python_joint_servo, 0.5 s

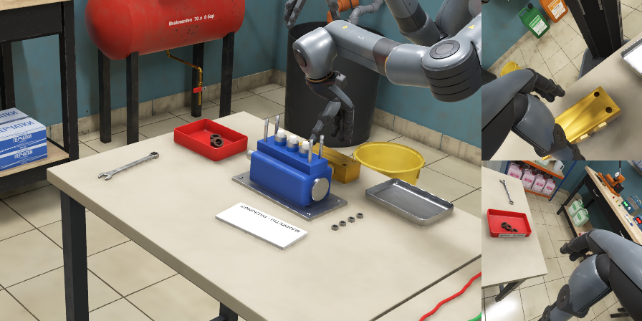R joints 9 10 -18 135 -2 -106 22, 480 -174 263, 0 0 -100, 100 0 0, 96, tips 17 -13 122, 29 106 123, 6 107 125, -18 107 121. L joints 43 47 -61 107 85 -80 -76, 441 95 77, 14 14 -98, 71 67 20, 94, tips 16 10 123, 28 -99 126, 6 -103 125, -17 -100 121. Torso joints 740. Base. Camera 634 1745 787, 0 -90 -43, -100 -3 5
right.servo_j([0.160, 0.168, -0.308, 2.355, -0.028, -1.846, 0.382])
right.gripper.move(0.096)
right.move_thumb(0.017, -0.013, 0.122)
right.move_index(0.029, 0.106, 0.123)
right.move_middle(0.006, 0.107, 0.125)
right.move_ring(-0.018, 0.107, 0.121)
left.servo_j([0.751, 0.817, -1.058, 1.871, 1.478, -1.398, -1.327])
left.gripper.move(0.094)
left.move_thumb(0.016, 0.010, 0.123)
left.move_index(0.028, -0.099, 0.126)
left.move_middle(0.006, -0.103, 0.125)
left.move_ring(-0.017, -0.100, 0.121)
torso.move(0.740)
base.move(0.000, 0.000, 0.000)

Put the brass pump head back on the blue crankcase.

left.servo_j([0.728, 0.780, -1.092, 1.805, 1.439, -1.360, -1.367])
left.gripper.move(0.073)
left.move_thumb(0.017, -0.001, 0.123)
left.move_index(0.028, -0.091, 0.124)
left.move_middle(0.006, -0.091, 0.124)
left.move_ring(-0.017, -0.091, 0.121)
